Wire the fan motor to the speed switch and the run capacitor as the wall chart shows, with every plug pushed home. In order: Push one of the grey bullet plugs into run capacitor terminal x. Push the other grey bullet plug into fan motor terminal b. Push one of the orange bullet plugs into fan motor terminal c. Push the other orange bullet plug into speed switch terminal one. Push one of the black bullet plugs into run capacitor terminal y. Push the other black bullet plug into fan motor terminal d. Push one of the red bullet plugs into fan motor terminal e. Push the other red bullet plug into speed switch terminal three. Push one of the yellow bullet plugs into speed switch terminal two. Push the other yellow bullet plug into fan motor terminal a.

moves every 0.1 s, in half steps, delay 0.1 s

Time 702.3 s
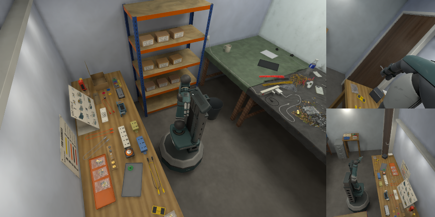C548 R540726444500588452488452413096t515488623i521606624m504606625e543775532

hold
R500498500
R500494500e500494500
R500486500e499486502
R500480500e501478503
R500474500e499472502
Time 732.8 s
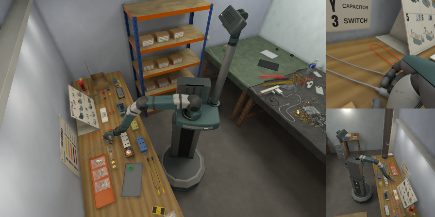C548 R375827445468585457420500560014t517526606i518568608m506543573e465711451

hold
Rt500505501i500495500
Rm500500501
Rt500504500i500495500
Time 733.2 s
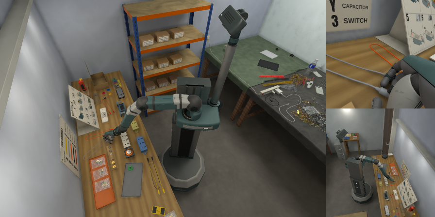C548 R375827445468585458420500560011t517529607i518565608m506543573e465711451

Ri501495500
Rt500501500i500500499
Rt501502500
Rt501503500
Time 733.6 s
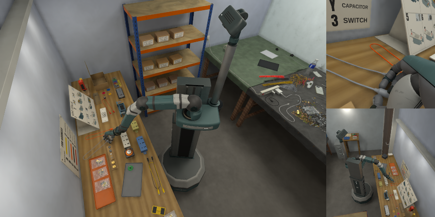C548 R375828445468585458420500560006t517532607i518563607m506543572e465711451

Rt500504500
hold
Rt500503500
hold
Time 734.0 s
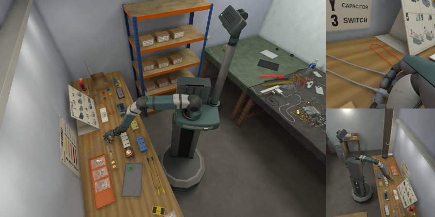C548 R375828445468585458420500560003t518535607i518563607m506543572e465711451

hold
Rt500497499
Rt500499498i500498499m500501500
Rt500500498i500497499m500500497
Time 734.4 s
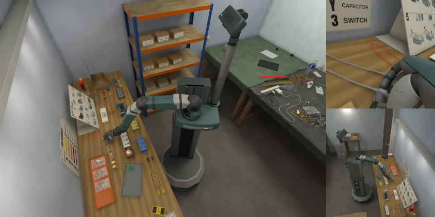C548 R375828445468585458420500560003t518535606i518563607m506543572e465711451

Rm500500497
Rt500501500i500498500m500500497
Rt500501500m500500497
R502502498500500500500i500499500m500500497
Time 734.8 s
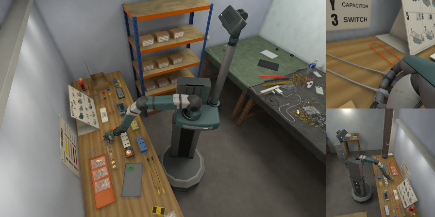C548 R375828445468585457420500560001t518536605i518560607m507544568e465711451

R500502498
Rm500501499
Rm500500501
Rt500500501
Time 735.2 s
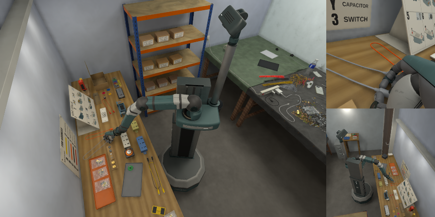C548 R375828445468585457420500560001t518537605i518560607m507544566e465712451

R498500498502498498500m500500502
R494496492508490494500m500500501
R489496486514484491500
R487496485516480489500
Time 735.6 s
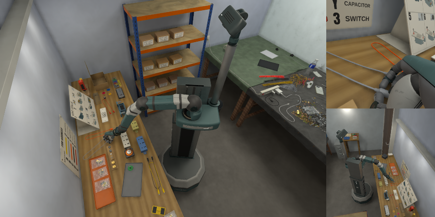C548 R375828443472587459417500556001t518536606i518560607m507544567e464711450

R488496488518478489500t500501499
R488494488518478491500
R488496488518478493500m500500501
R486496489518476493500
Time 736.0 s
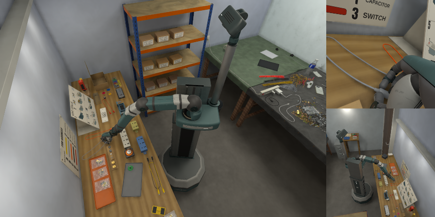C548 R372827441485594468409500542001t518536605i518560607m507544567e465712449

R486494489518476493500
R486494489518474495500
R488496492520474495500
R488496494520474495500
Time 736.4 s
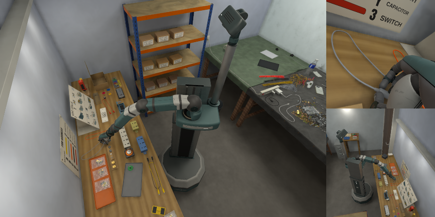C548 R370827439495598480403500525001t518536605i518560607m507544568e465715447

R488494494520474497500
R488496494520472499500
R488498494520472499500
R488498496520472501500
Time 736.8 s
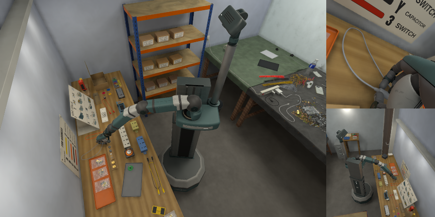C548 R368826439499600494400500505001t518536605i518560607m507544568e465718446

R488498496520472501500
R488500498520472501500
R488498498520472503500
R488498500520474505500
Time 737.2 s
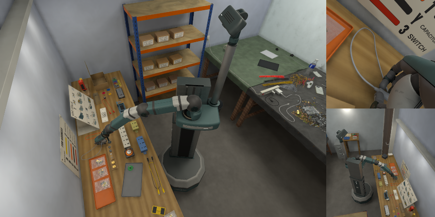C548 R365826439499600509401500484001t518536605i518560607m507544568e466723445

R488500500520474507500
R488500502520474507500
R488500502518476507500
R488500502518478509500
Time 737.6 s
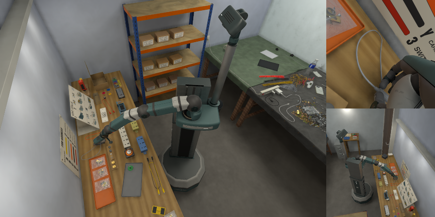C548 R362825439491597523406500465001t518536605i518560607m507544568e466726445

R488500504518478509500
R490500506518478509500
R490500506518480511500
R488498506518482511500
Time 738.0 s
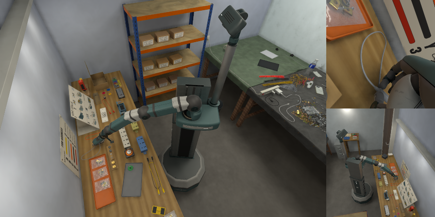C548 R359825440481592533413500450001t518536605i518560607m507544568e467728444

R488500508518482511500
R490502510518484511500
R490504510516486513500
R490506510516486513500i500499500
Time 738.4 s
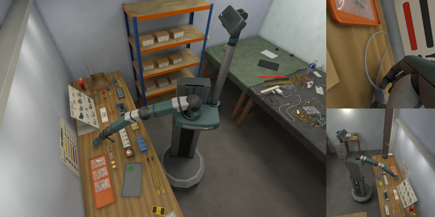C548 R356825442469586541420500440001t518536605i518560607m507544568e467730445

R488506510516486513500
R488506512515488515500
R492506512514490513500
R496504506
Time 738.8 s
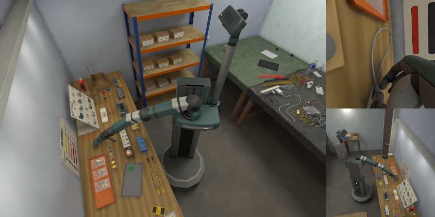C548 R353826445456576547427500432000t518537605i518560607m507544568e469735445

hold
hold
hold
hold
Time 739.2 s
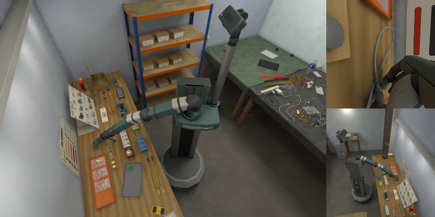C548 R353826445455576548427500431000t518536605i518560607m507544568e469735445

Rt500499500i500501500
Rt500497501i500503500
Rt500497500
Rt500498500
Rt500498500m500500502
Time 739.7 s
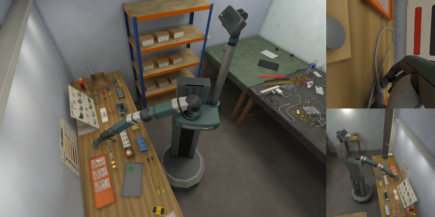C548 R353827445455576548427500431004t518534605i518562607m507544568e469736445

Rt500498501i500500501m500500504
Rt500498501m500500505
Rt500498501
hold
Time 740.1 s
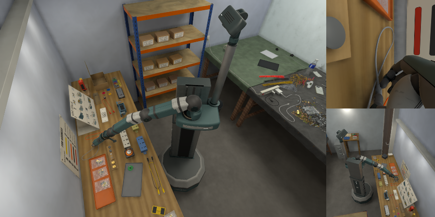C548 R353827445455576548427500431006t517532606i518563608m507544573e469736445

hold
R504500502496504498500
R506500502492506494500m500500501
R506500502494506494500
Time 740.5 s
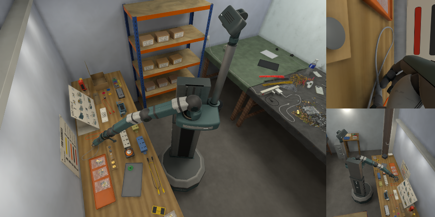C548 R353827446457577547426500433007t517531606i518563608m507544574e469735446

R504502500
hold
hold
R500500500
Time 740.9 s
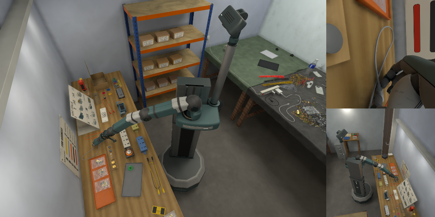C548 R354827446459579546425500434007t517531606i518563608m507544574e468734446

hold
hold
Rt500505500i500495500
hold
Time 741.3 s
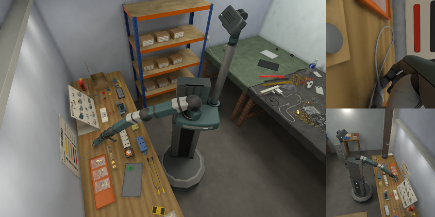C548 R354827446459579546425500434006t517532606i518562608m507544574e469734446

Ri500495500
Rt500499499i500499499
Rt501501498i501497498m500500498
Rt501503498i501496498m500500497
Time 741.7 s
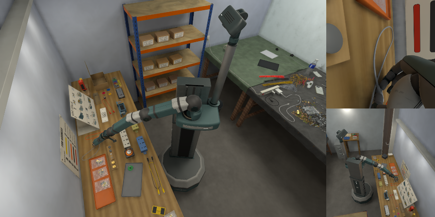C548 R354827446459579546425500434002t517534606i518559608m507544574e469734446

Rm500500497
Rm500500497
Rm500500497
Rm500500497
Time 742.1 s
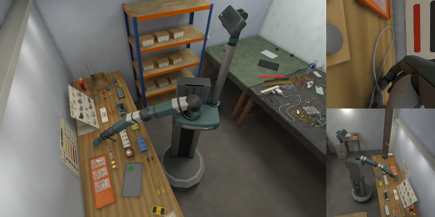C548 R354827446459579546425500434002t518534606i519557607m507544570e469734446

Ri500497499m500500497
Rt500505498i500496498m500500497
R500494500i501495498m500500497
R500486500m500500497
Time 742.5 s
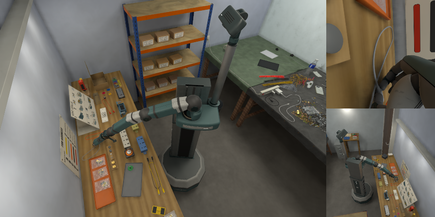C548 R354827446459579546425500434002t518534606i518557607m507544566e468734446

R500478500t501506497
R500474500m500501498
R500470500
R500470500
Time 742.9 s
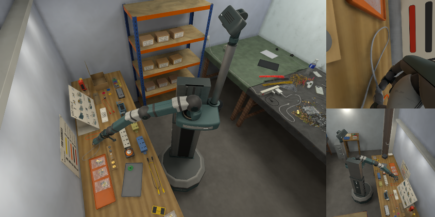C548 R354822446459579546425500434002t518534606i519557608m507544563e466726445

R500482500
hold
hold
R502508500498502498500
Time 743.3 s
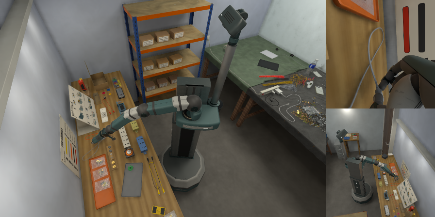C548 R354819446459579546425500434002t518534606i519557608m507545563e466723445

R502518500
R500524500498502498500
R502524500498502498500
R502522502498502500500
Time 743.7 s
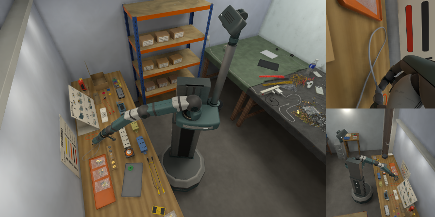C548 R354823446461580546424500435002t518534606i519557608m507545563e467729446

R500520502498502500500
R500516500
hold
hold
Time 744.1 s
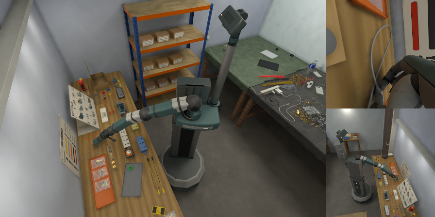C548 R354827446462581545423500436002t518534606i519557608m507545563e468734446

hold
R502500500506494506500
R502500500514488511500t500505498
R500500498510490508500t500504498i500496498
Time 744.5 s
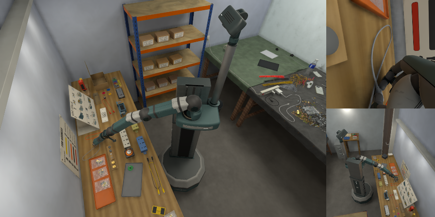C548 R354827446458578546425500434002t518534606i519557608m507545563e468732446

hold
R500500500m500500501
R500500502500500500500i501497499
Rt500503499i500498499
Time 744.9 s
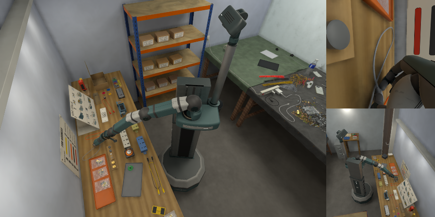C548 R354827446455576548427500432002t517534606i518557608m507545564e468732445

R502500500t500501500i500499500
Rt500499500i500501500m500500499
Rt500496501i499503500
Rt500496500i499504500
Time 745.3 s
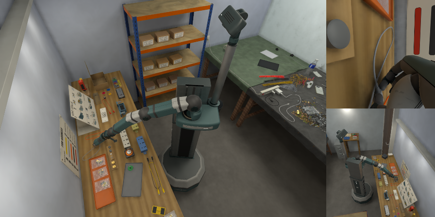C548 R354827446455576548427500432003t517533607i518558608m507545564e468732445

Ri499504500m500500501
Rt501500500i500503500m500499505
Rt500501500
hold
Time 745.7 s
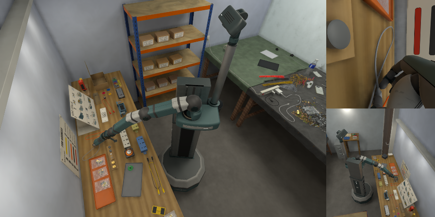C548 R354827446455576548427500432008t517530607i518562608m507544566e468732445

hold
hold
R504500508496504496500
R507500514492508494500
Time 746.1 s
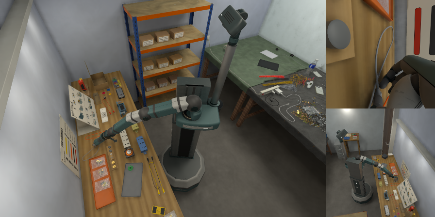C548 R354827446456576548427500432008t517531607i518563608m507544568e468732446

R506500510494508496500
R502502504
R500502500
R500502500500500500500
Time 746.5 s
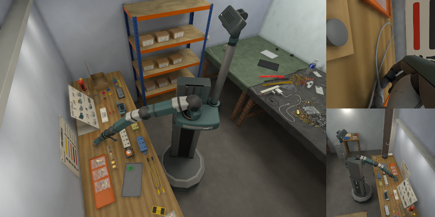C548 R355827448460579547424500435007t517531607i518563608m507544568e468731446

hold
Rt501499500
Rt501505500i500495500m499500506
hold
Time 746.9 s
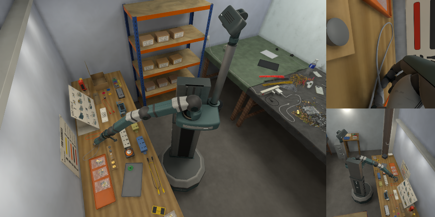C548 R355827448460579547424500435007t517531607i518563608m507544568e468731446

Ri501495500m500500505
Rt500500499i500499500
Ri500498498m501500500
R500500500t500501498i500497498m500500497
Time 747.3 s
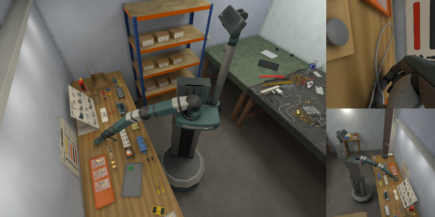C548 R355827448460579547424500435002t518534607i518559608m506543574e468731446

hold
Ri501497499m500500497
Ri500498500m500500497
Rm500500497
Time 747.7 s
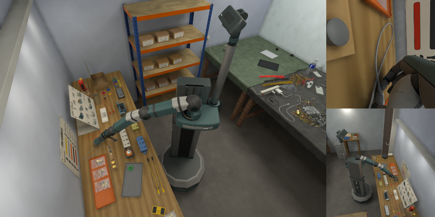C548 R355827448460579547424500435002t517534606i519558607m507544571e468731446

hold
hold
R500492500
R500486500i500497499
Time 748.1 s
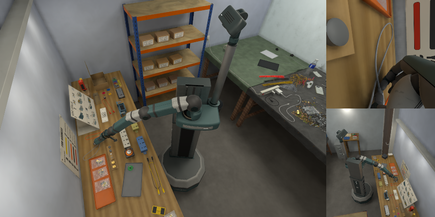C548 R355827448460579547424500435002t517534606i518558608m507544568e467730446

R500478500
R502476500i501497498
R500470500
R500472500m500500499
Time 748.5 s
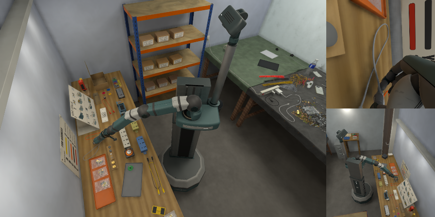C548 R355822448459579547424500435001t518534606i519558608m507544568e466723446

R500482500
hold
R500498500
hold
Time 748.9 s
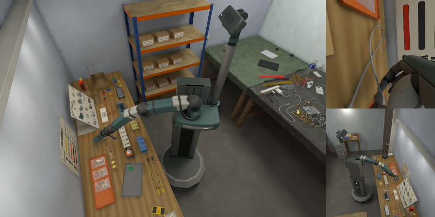C548 R355819448459579547424500435001t518534606i519558608m507544567e465720446

R500500500
R498510504
R494520506502498502500
R492526508504498504500
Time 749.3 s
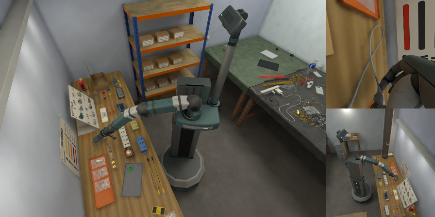C548 R355821448459578547425500434001t518534606i519558608m507544567e466724447

R492524508504498504500
R494524508504498504500
R494522506504498504500
R498514504
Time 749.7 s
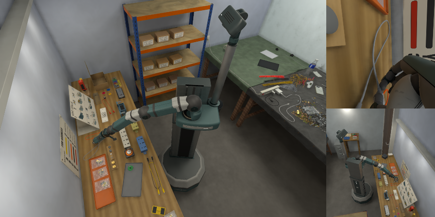C548 R353826450457576548425500433001t518534606i519558608m507544567e469735447

R500504502
hold
R500500500
hold
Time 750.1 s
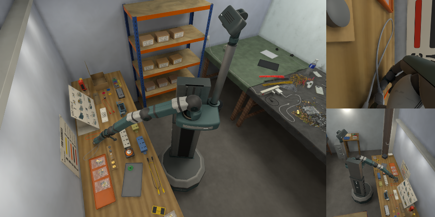C548 R353827450456575549426499433001t518534606i519558608m507544567e469736447

Rt500501500i500498499
Ri500499500
Rt500499500i500501500
Rt500496501i500504500
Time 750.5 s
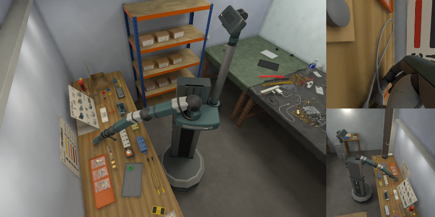C548 R353827450456575549426499433002t518534606i519558608m507543567e469736447

Rt500494501i500506500
Rt500495500i499507500m500500503
Rm500500505
Rm500500505
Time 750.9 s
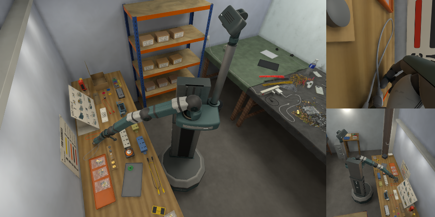C548 R353827450456575549426499433011t517528607i518564608m507543569e469736447

Rm500500504
hold
hold
R498500508496504496500
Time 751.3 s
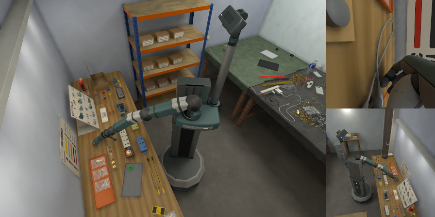C548 R353827450456575549426499433012t518528606i518566608m507543574e469736447

R497500516492508492500
R499502514494508494500
hold
R500502500
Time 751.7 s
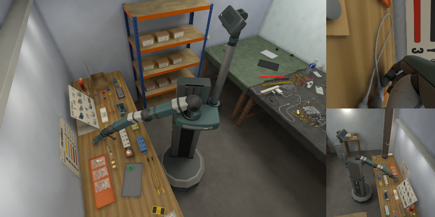C548 R353827452461579547423500436012t518528606i518566608m507543574e470740448

R500502498500500500500
hold
hold
Rt500505500i500495500
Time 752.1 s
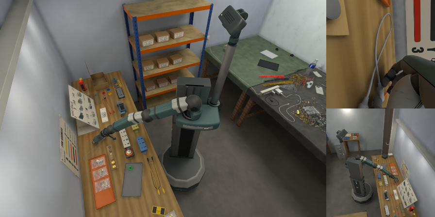C548 R353827452461579547423500437012t517528606i518566608m507543574e471741448

hold
Ri500495500
Ri500495500
Rt500502500i500495500
